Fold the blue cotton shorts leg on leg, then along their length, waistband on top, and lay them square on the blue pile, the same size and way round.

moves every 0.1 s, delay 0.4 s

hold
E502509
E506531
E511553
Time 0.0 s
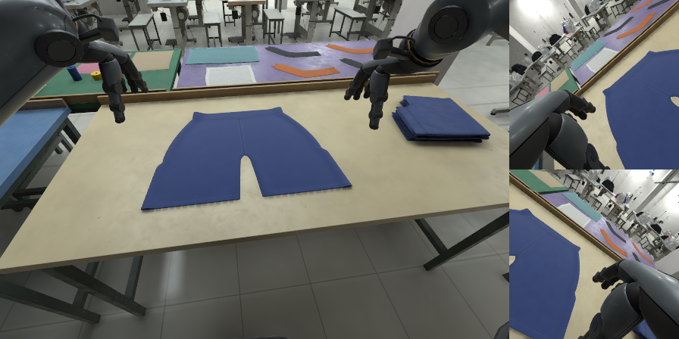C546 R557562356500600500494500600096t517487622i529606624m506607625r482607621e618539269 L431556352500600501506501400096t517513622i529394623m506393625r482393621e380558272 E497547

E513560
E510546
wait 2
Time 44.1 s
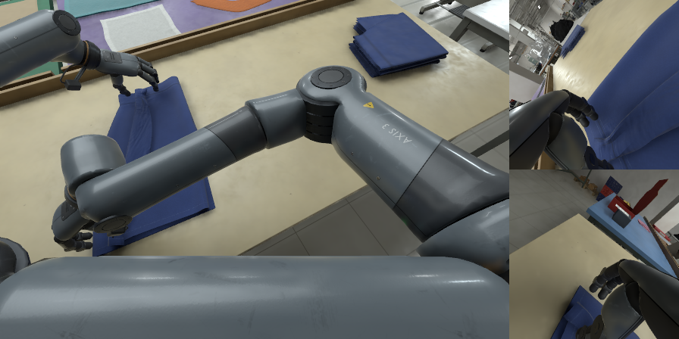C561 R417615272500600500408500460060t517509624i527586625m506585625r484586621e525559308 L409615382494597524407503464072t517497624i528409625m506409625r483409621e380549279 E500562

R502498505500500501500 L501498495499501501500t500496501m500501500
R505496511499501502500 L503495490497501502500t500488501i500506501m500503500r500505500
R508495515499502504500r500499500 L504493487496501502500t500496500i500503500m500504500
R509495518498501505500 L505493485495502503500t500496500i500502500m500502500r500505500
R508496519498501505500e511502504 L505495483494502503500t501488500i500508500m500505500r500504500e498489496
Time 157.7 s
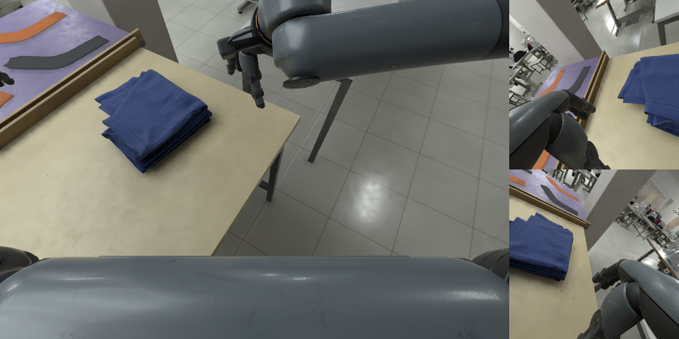C561 R493577341500600500455500589096t517487622i529605624m506607625r482607621e594524299 L364577331502600493526493404096t517513622i529394624m506394625r482393621e386502226 E500562

hold
hold
hold
hold
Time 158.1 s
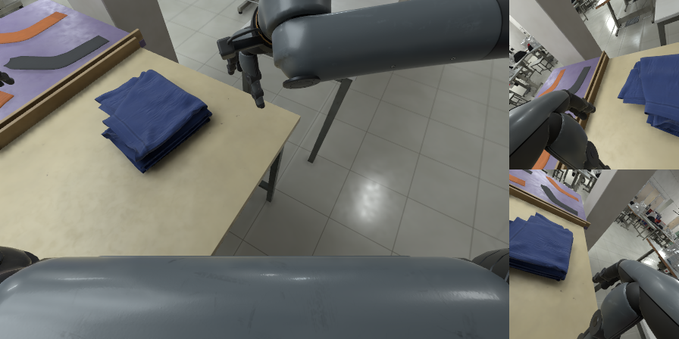C561 R493577341500600500455500589096t517487622i529605624m506607625r482607621e594524299 L364577332502600493526493404096t517513622i529394624m506394625r482393621e386502226 E500562

hold
hold
hold
hold
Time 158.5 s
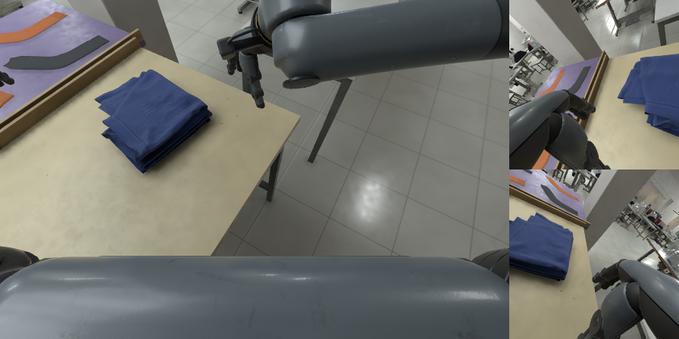C561 R493577341500600500455500589096t517487622i529605624m506607625r482607621e594524299 L364577332502600493526493404096t517513622i529394624m506394625r482393621e386502226 E500562

hold
hold
hold
hold
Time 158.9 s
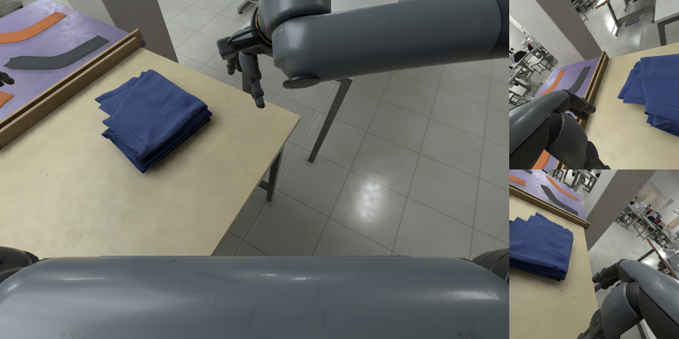C561 R493577341500600500455500589096t517487622i529605624m506607625r482607621e594524299 L364577332502600493526493404096t517513622i529394624m506394625r482393621e386502226 E500562

done
